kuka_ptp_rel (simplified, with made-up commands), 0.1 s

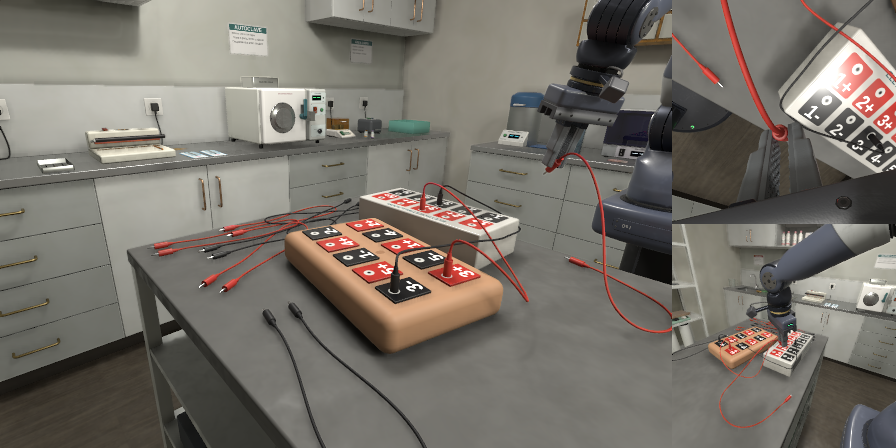R joints 9 21 97 -15 63 -58, 435 -110 1055, -3 -23 -97, 84 -54 11, 10. Torso joints 549. Base. Camera 1168 160 1170, -61 -72 -34, -77 64 2

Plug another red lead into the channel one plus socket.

PTP_REL {A1 3.59, A2 1.06, A3 -1.92, A4 4.72, A5 -1.07, A6 -4.35}
GRIP(0.2)
